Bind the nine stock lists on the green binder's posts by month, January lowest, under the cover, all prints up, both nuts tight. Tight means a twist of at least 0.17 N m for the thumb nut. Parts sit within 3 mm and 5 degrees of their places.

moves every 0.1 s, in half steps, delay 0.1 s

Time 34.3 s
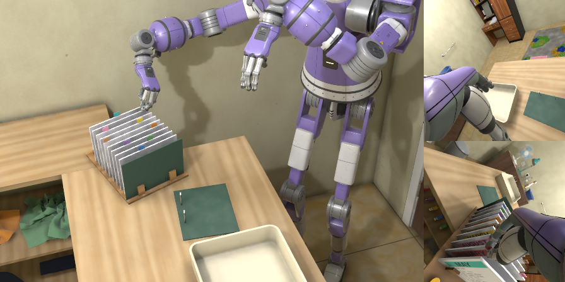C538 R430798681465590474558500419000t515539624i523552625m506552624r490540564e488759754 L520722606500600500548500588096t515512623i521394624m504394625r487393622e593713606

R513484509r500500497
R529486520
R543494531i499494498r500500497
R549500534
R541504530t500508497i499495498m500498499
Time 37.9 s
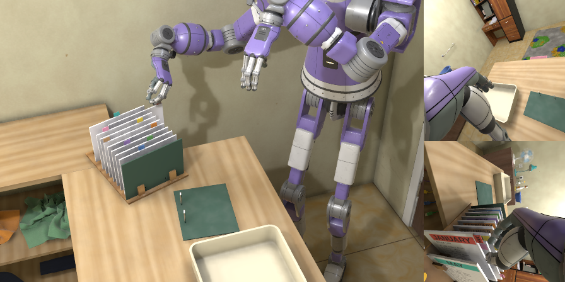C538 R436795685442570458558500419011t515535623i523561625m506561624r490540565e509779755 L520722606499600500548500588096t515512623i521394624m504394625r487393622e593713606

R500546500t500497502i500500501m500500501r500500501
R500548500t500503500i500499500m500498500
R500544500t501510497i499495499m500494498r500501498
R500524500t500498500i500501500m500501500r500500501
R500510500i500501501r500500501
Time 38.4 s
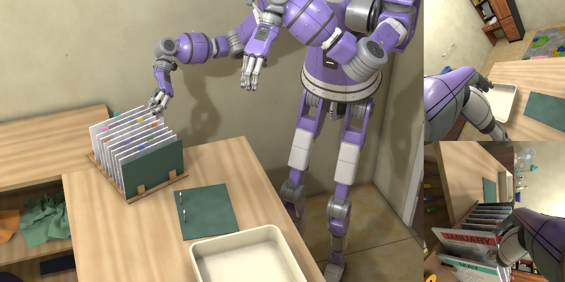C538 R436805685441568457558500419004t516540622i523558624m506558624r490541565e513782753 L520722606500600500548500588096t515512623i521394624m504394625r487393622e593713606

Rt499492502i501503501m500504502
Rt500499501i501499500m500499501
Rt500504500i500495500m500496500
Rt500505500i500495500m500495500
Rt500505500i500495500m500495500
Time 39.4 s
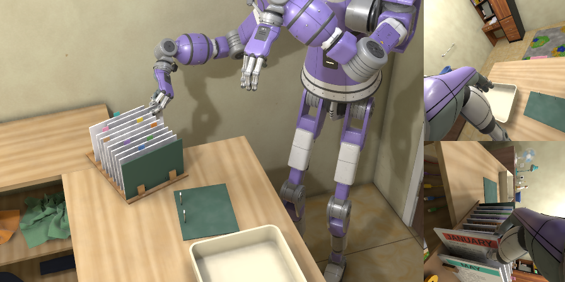C538 R436806685441568457558500419001t515538624i524554626m506554625r490540566e513782753 L520722606500600500548500588096t515512623i521394624m504394625r487393622e593713606

Rt503522491i498490496m499491495
Ri498489496m499490495r500500497
Rr500500497
Ri497489495
Rr500500497
hold
R500496500
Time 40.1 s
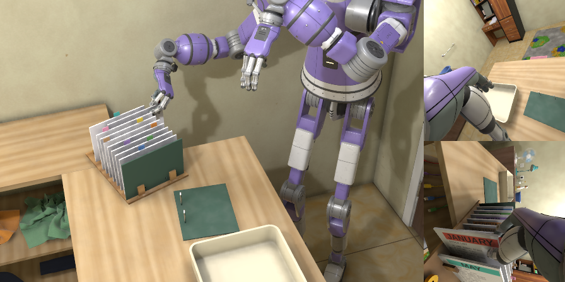C538 R436806684441568457558500419000t515540624i523554625m506554625r490541559e513782753 L520722606500600500548500588096t515512623i521394624m504394625r487393622e593713606

R500474500r500501497
R500448500
R498426498502500502500
R496412491505500505500t502520492r500501499
R488412477510500512500
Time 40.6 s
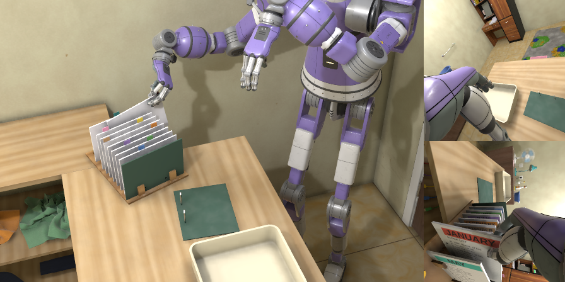C538 R435791684440568459558502419000t515540624i523554625m506554625r490542556e508778756 L520722606500600500548500588096t515512623i521394624m504394625r487393622e593713606

R480420464517500517500
R476422445524500525500
R475422430529498530500e420440473
R477428416532496535500
R482442413534494537500
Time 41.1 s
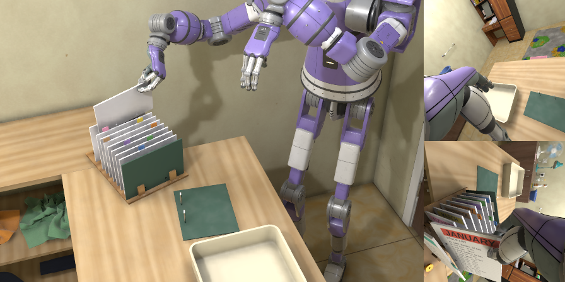C538 R429771669425560473555534424000t515540624i523554625m506554625r490542556e489763751 L520722606500600500548500588096t515512623i521394624m504394625r487393622e593713606

R490456415532490537500
R495464418531486539500e444436442
R504476423529484538500e462466434
R510482425528480536500e477490428
R516488426527476538500
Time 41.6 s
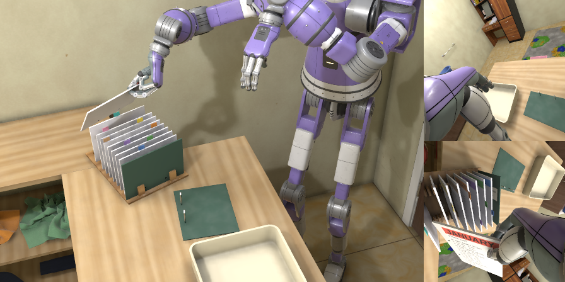C538 R428761648411539477545570445000t515539624i523554625m506554625r490542556e476750735 L520722606500600500548500588096t515512623i521394624m504394625r487393622e593713606

R522492429525472539500
R529500434522472537500t502521491i499491497r500501500
R532504437519470538500
R538512440517468538500
R543518443515466538500
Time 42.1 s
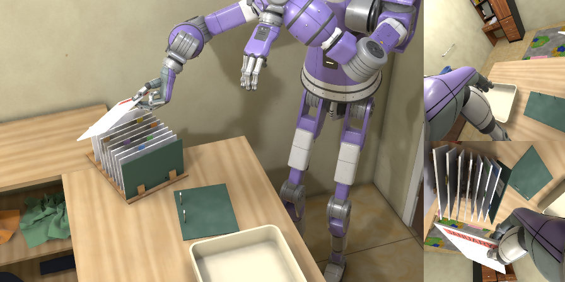C538 R435761630410513459527592471000t515539624i524553625m506554625r490543556e476753723 L520722606500600500548500588096t515512623i521394624m504394625r487393622e593713606

R553524445511466537500
R561534446508462534500
R570544452505462527500
R577552458502460521500
R584560467501462515500
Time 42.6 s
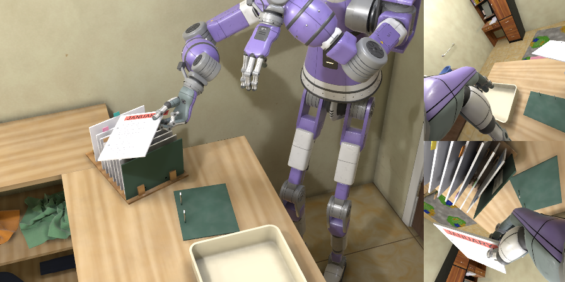C538 R453770615428494431508598483000t515539624i524553625m506554625r490543556e479758721 L520722606500600500548500588096t515512623i521394624m504394625r487393622e593713606

R584566477500466508500
R585572484499470504500
R579576491500474502500
R576582498500480500500
R570586505500486500500e538548513
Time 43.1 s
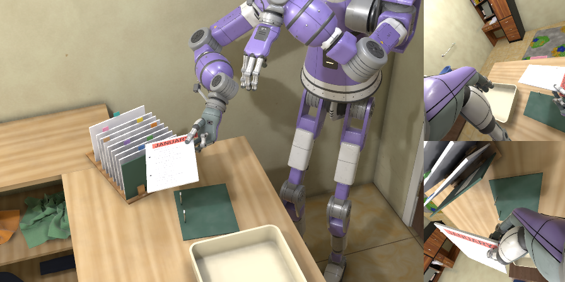C538 R475789611448491415508599485000t515539624i524553625m506554625r490543556e485767725 L520722606500600500548500588096t515512623i521394624m504394625r487393622e593713606

R558580507498492500500e541546512
R547574509e537540509
R537564509500498500500e533532508
R531564510
R527554507
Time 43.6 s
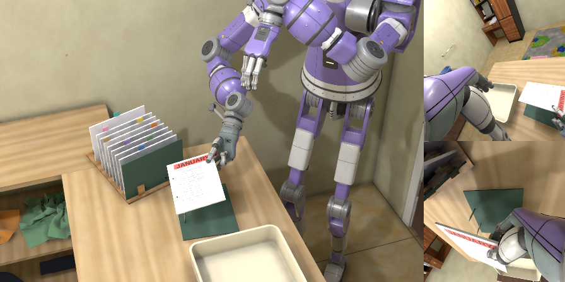C538 R488808613452491413509599485000t515539624i524553625m506554625r490543556e494777727 L520722606499600500548500588096t515512623i521394624m504394625r487393622e593713606

R523546508
R513528505
hold
hold
hold
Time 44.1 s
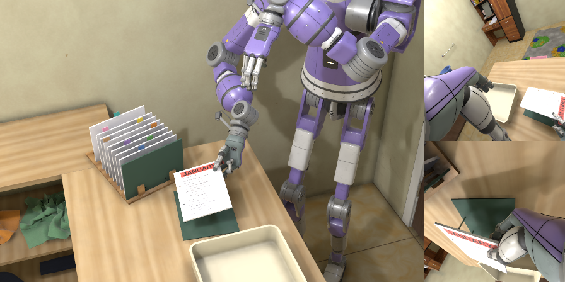C538 R491815614452491413509599485000t515539624i524553625m506554625r490543556e498780728 L520722606500600500548500588096t515512623i521394624m504394625r487393622e593713606

R498514500496500499500
R498528500494500499500m500492496
R500530502
R500522500496500499500
R500520500
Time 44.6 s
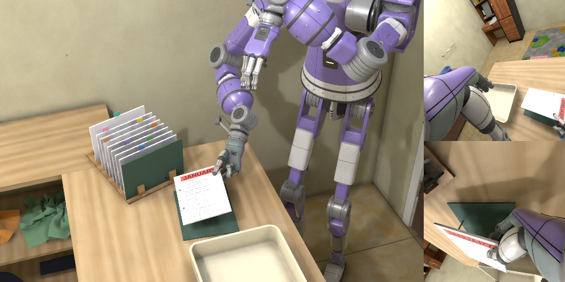C538 R490820614452489413510598482000t515539624i524553625m506554625r490543556e501782728 L520722606500600500548500588096t515512623i521394624m504394625r487393622e593713606

R500522500
R500528500
R500532500
R500522500
hold
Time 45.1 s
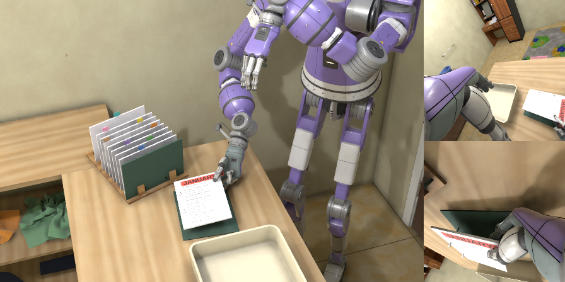C538 R490827614452489413510598482000t515539624i524553625m507554625r490543556e504784727 L520722606500600500548500588096t515512623i521394624m504394625r487393622e593713606

L500500500
hold
Rt503522490
hold
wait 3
Rt501511496i499495498m499496498
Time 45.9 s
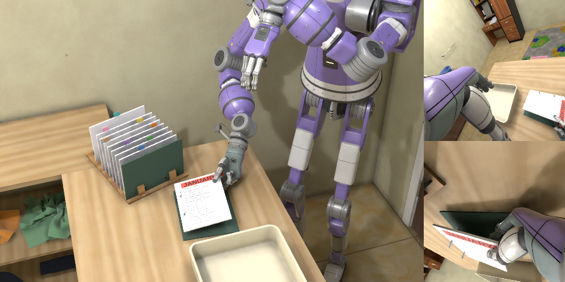C538 R490827614452489413510598482000t515539624i524553625m507554625r490543556e504784727 L520722606500600500548500588096t515512623i521394624m504394625r487393622e593713606

Rt500500501i500499500m500499500
Rt500499500i500501500m500501500
Rt500499500i500502500m500502500
Rt500499499i500503500m500503500
Rt500498499i500503500m500503500
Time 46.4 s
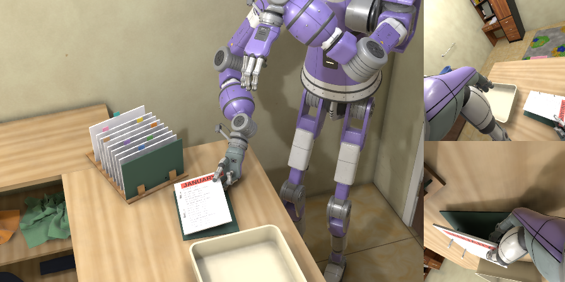C538 R490827614452489413510598482005t515536625i524555625m506557625r490543556e504784727 L520722606500600500548500588096t515512623i521394624m504394625r487393622e593713606

Rt500497500i500504500m500503500
Rt500498500i500502500
Rm500502499
hold
R500500498507500497500m500500499
R500500500520500494500
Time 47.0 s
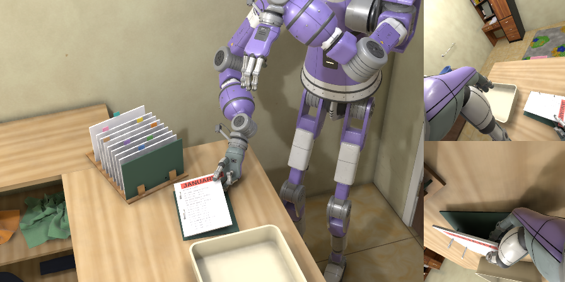C538 R490827614452489413510598482011t515534624i524559625m506561624r490543556e503784727 L520722606500600500548500588096t515512623i521394624m504394625r487393622e593713606

R500502502532498492500
R500502502543498488500m501499500
R500504502550498485500
R500504500552496485500
R498504500550496485500
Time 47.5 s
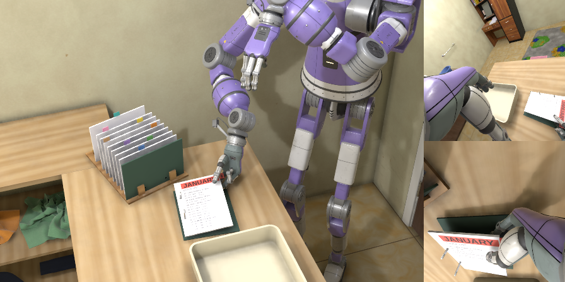C538 R491829615453524415520597517011t515534624i524559625m507561625r490543556e492775716 L520722606500600500548500588096t515512623i521394624m504394625r487393622e593713606

R498504498548498485500
R502502500541498487500m499498501
R507500507530498490500
R514500523517498495500m499498500
R523500539507500497500m500500499
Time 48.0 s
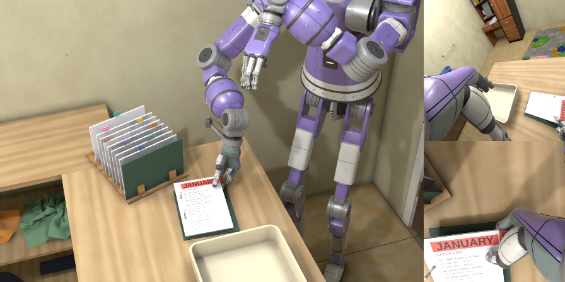C538 R491831616460557428528582549010t515534624i524559625m507559626r490543556e490771707 L520722606500600500548500588096t515512623i521394624m504394625r487393622e593713606

R527500550i500502500m500501500r500498504
R524498545500504500500t500499500i499502500m500502500r500499505e499508536
R516494534500510500500r500499505
R504488519500520500500r500499505
R492476509500534500500r500499505
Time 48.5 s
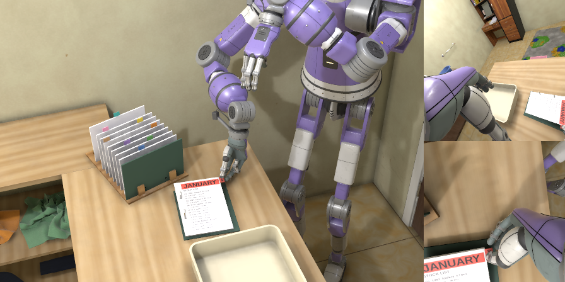C538 R497830627457558431531581549013t515533624i524561626m507560625r490542561e490772714 L520722606500600500548500588096t515512623i521394624m504394625r487393622e593713606

R483466505500550498500r500499504
R473454505501558492500
R464446505503562486500
R456442506499562482500
R452442507496560477500
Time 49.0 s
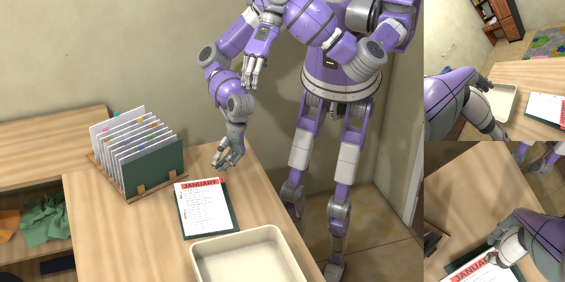C538 R490819630434563459556578529013t515533624i524561626m507561625r490540566e490772709 L520722606500600500548500588096t515512623i521394624m504394625r487393622e593713606

R449440511495558475500
R447438510493556472500
R445436512487556471500
R444436516485556473500
R441434519481556474500e488488520
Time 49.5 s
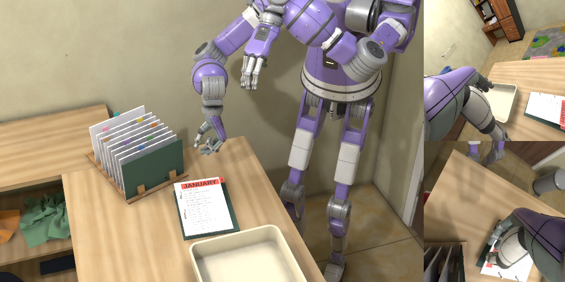C538 R476803634438578488578561487013t515533624i524561626m507561625r490540566e486767710 L520722606499600500548500588096t515512623i521394624m504394625r487393622e593713606

R441434521476554475500
R441434523474552475500
R438432527470550476500
R432432534465548479500
R431436540463544481500
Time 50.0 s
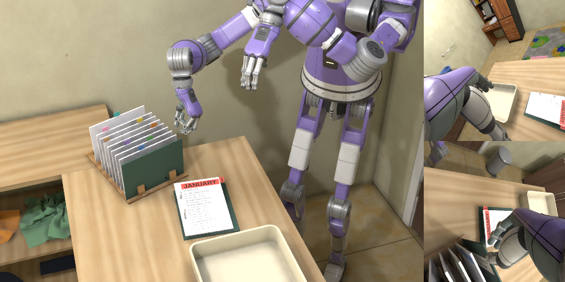C538 R460785640455589494571532438013t515533624i524561626m507561625r490540566e483764719 L520722606499600500548500588096t515512623i521394624m504394625r487393622e593713606

R433444542465534483500e503502547
R439460543466520487500
R447482541473508491500
R456504538485502495500
R470528531492500499500
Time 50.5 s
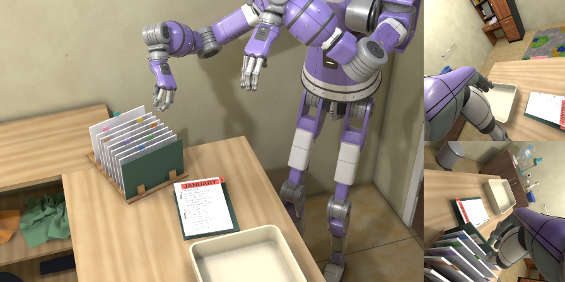C538 R445775651464591477558502419013t515533624i524561626m507561625r490540566e484765730 L520722606499600500548500588096t515512623i521394624m504394625r487393622e593713606

R481548523
R488558518
R491556513
R496540509
R499520504
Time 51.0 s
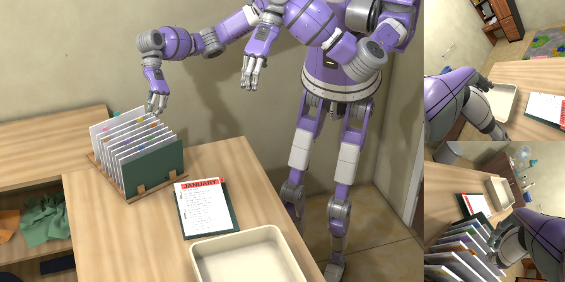C538 R440788656465590475558500419013t515533624i524561626m507561625r490540566e488770734 L520722606499600500548500588096t515512623i521394624m504394625r487393622e593713606

hold
hold
hold
R503478496500508498500
R505456493500518498500
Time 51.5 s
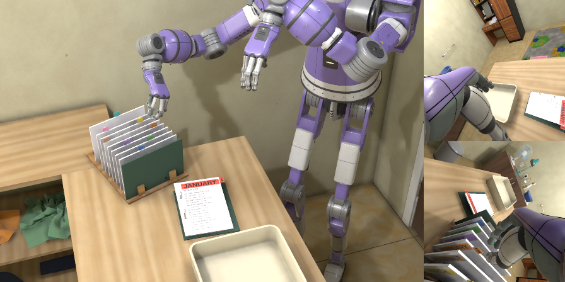C538 R441787656465590476557500418013t515533624i524561626m507561625r490540566e488769734 L520722606500600500548500588096t515512623i521394624m504394625r487393622e593713606

R510432488503528496500e490490490
R516422483503538493500e483486481
R522424472504548491500e483486472
R528444462502556488500e487490463
R531466455500562488500e494498454
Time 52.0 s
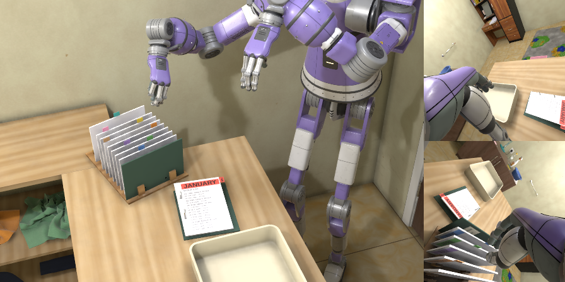C538 R445770651464593492523500403013t515533624i524561626m507561625r490540566e485766728 L520722606500600500548500588096t515512623i521394624m504394625r487393622e593713606

R532488449501564486500e502506445
R533508445499566485500e510516439
R533522445497566485500e519524434
R533538445494564487500e529530434
R531548445494564489500
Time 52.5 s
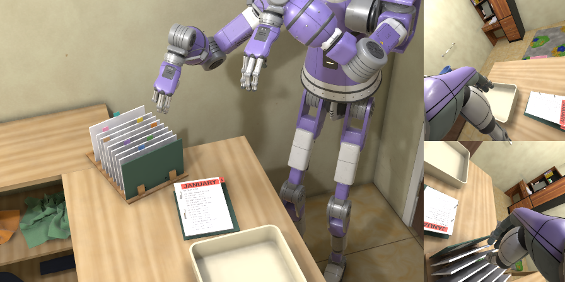C538 R454773637477597508464500407013t515533624i524561626m507561625r490540566e488771712 L520722606500600500548500588096t515512623i521394624m504394625r487393622e593713606

R531562445494564489500
R531570445492564488500
R531580445490566490500
R529586446489566492500
R526592450489564494500
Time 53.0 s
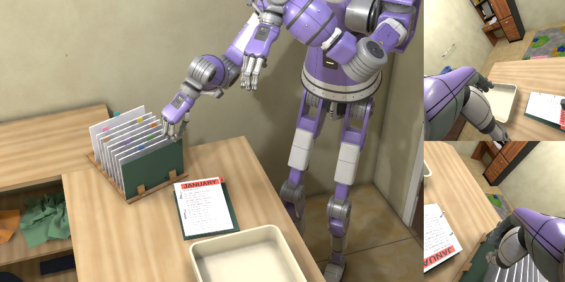C538 R463792623494599510417500444013t515533624i524561626m507561625r490540566e503779696 L520722606500600500548500588096t515512623i521394624m504394625r487393622e593713606

R523596453489560496500
R521602455489560496500e549508458
R518596461490556498500e523494466
R510580471492548500500e510488471
R506568481492540500500e513492472
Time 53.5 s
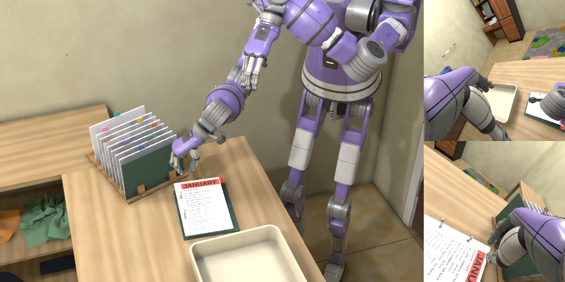C538 R469817612500600503400500492013t515533624i524561626m507561625r490540566e513780685 L520722606500600500548500588096t515512623i521394624m504394625r487393622e593713606

R502550488494526501500
R503544494496516499500
R500534498
R500526500
R500522502
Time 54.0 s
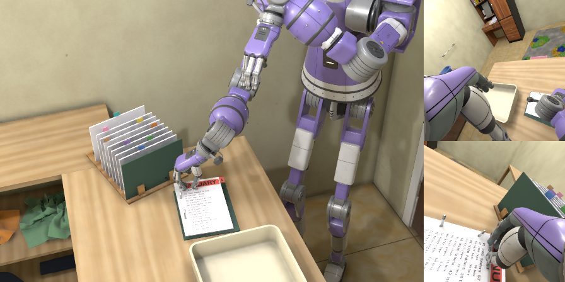C538 R469827610500600500400500505013t515533624i524561626m507561625r490540566e516780682 L520722606500600500548500588096t515512623i521394624m504394625r487393622e593713606

R500518500
R500516500
R500514500
R500510500
hold
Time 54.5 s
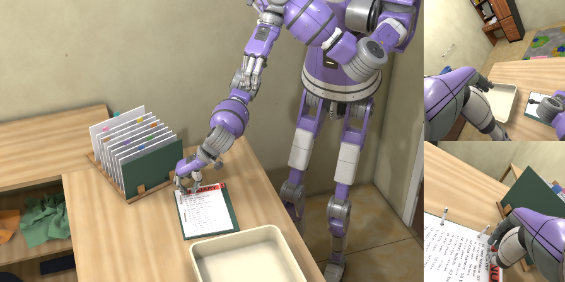C538 R469832610500600500400500505013t515533624i524561626m507561625r490540566e516780682 L520722606500600500548500588096t515512623i521394624m504394625r487393622e593713606

hold
hold
R500478500
R500456502
R500442502500498500500
R499438504502494500500
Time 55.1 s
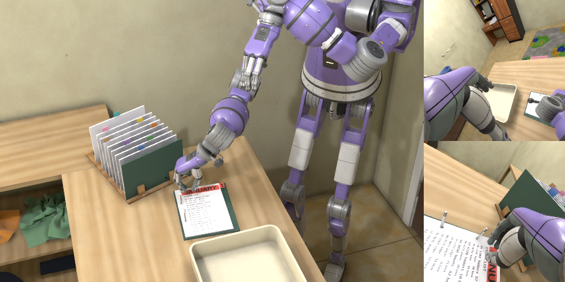C538 R469825610500600500400500505013t515533624i524561626m507561625r490540566e515780682 L520722606500600500548500588096t515512623i521394624m504394625r487393622e593713606

R497434506502484500500
R494434511500474500500
R490422520500462500500
R486410530500450498500e448494551
R478402541500442498500e435486561
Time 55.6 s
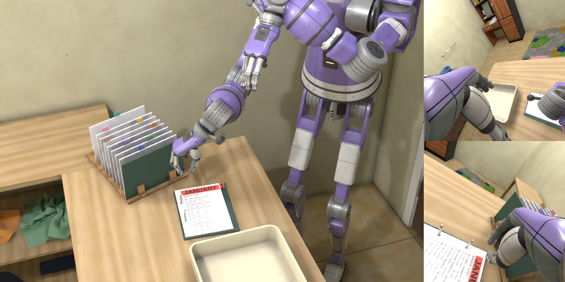C538 R468806613500600500402500482013t515533624i524561626m507561625r490540566e507780690 L520722606500600500548500588096t515512623i521394624m504394625r487393622e593713606

R475406548502438500500
R472416550504436503500
R470422553506434503500
R470434553507434505500
R468446553509436508500
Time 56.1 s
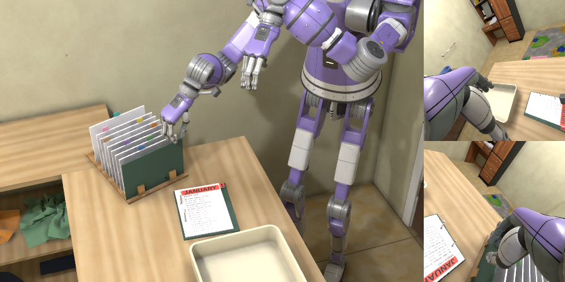C538 R460784626497600502427499431013t515533624i524561626m507561625r490540566e492773707 L520722606499600500548500588096t515512623i521394624m504394625r487393622e593713606

R467456555508436510500
R470466553508438512500
R470476553505436515500
R468486553505436517500
R468498553503436519500
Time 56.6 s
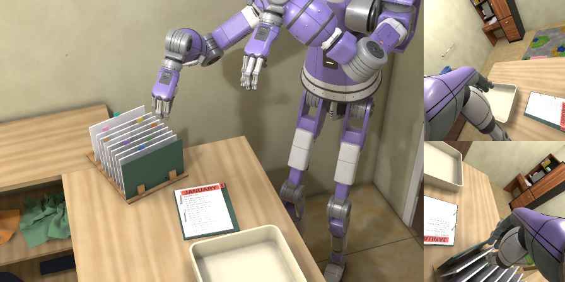C538 R452774640483598503478499402013t515533624i524561626m507561625r490540566e483764724 L520722606499600500548500588096t515512623i521394624m504394625r487393622e593713606

R470508551501438518500
R470522551498438520500
R473534546496440522500e512502545
R476550540496442520500e516512534
R480558531495446517500
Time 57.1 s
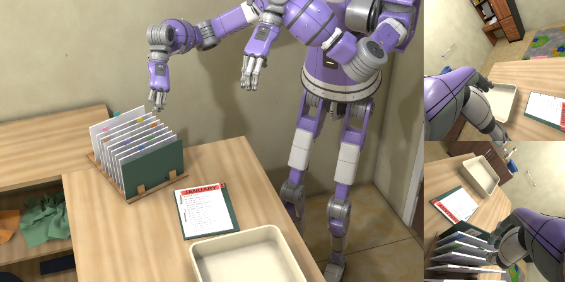C538 R443779653467594487533499406013t515533624i524561626m507561625r490540566e484763737 L520722606499600500548500588096t515512623i521394624m504394625r487393622e593713606

R486554522495458513500
R492536511496474509500
R497520506499486504500
hold
hold
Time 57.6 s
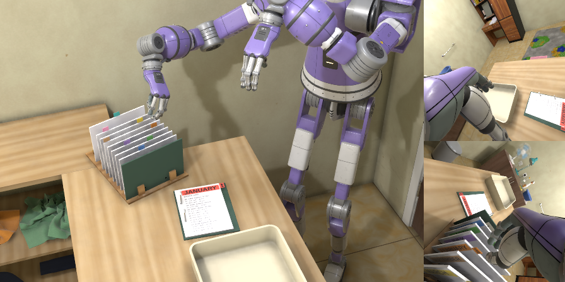C538 R441789656465590475558500419013t515533624i524561626m507561625r490540566e486765739 L520722606499600500548500588096t515512623i521394624m504394625r487393622e593713606

hold
R500520500
R500538500
R500546500
R500540500
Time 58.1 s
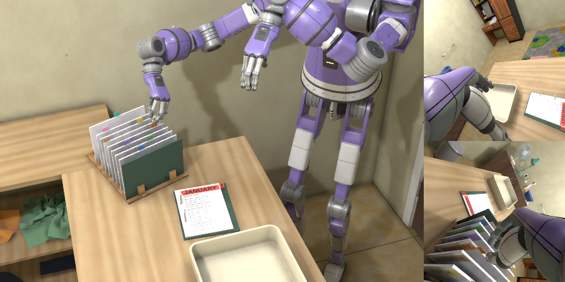C538 R441794656465590475558500419013t515533624i524561626m507561625r490540566e487767739 L520722606500600500548500588096t515512623i521394624m504394625r487393622e593713606

R500524500
R500510500
hold
Rt500502500i500497500m500498500
Rt500504500i500495500m500495500
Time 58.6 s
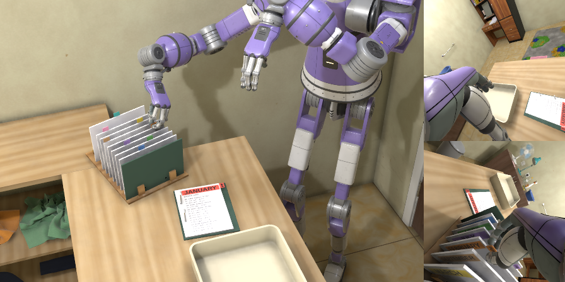C538 R441798656465590475558500419012t515533624i524560626m507560625r490540566e488768739 L520722606500600500548500588096t515512623i521394624m504394625r487393622e593713606

Ri500494500
Rt500504500i500494500m500495500
Rt500504500i500494500m500495500
Rm500495500
Rt500501500i500497499m499500500
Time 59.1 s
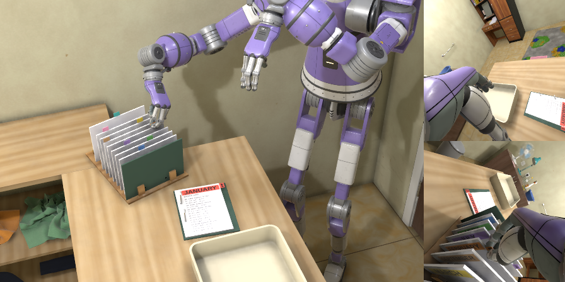C538 R441798656465590475558500419000t515538625i524553626m507552625r490540566e488768739 L520722606499600500548500588096t515512623i521394624m504394625r487393622e593713606

Rt501505498i499496498m500499499r500500499
Rt501510496i498494497m499497498r500500497
Rt501513495i498494497m500496497
R502498500r500500497
R506492503i499494498m500496498r500500497
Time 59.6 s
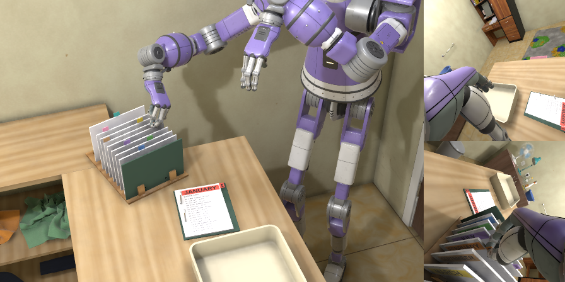C538 R441798656465590475558500418000t515539624i523552625m506552624r490541563e488768739 L520722606500600500548500588096t515512623i521394624m504394625r487393622e593713606

R513484509
R528486522r500500497
R543494531
R545500533r500501497
R539502528t500508497i499496498m500497498
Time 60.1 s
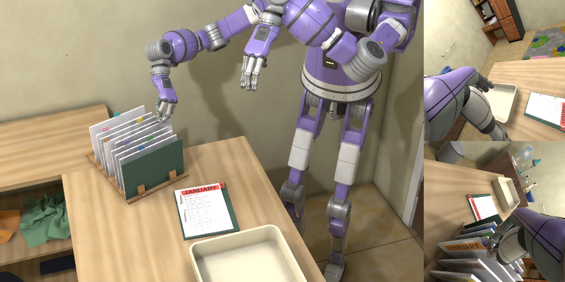C538 R448796662465590475558500418000t515539624i524551625m506552624r490541559e492769747 L520722606500600500548500588096t515512623i521394624m504394625r487393622e593713606

R525508517t500503499i500499499m500499499r500500501
R511510508t500499500i500501500m500501500
R502506502t500499500i500502500m500501500
Rt500498500i500502500m500502500
R500498500t500498500i500503500m500503500
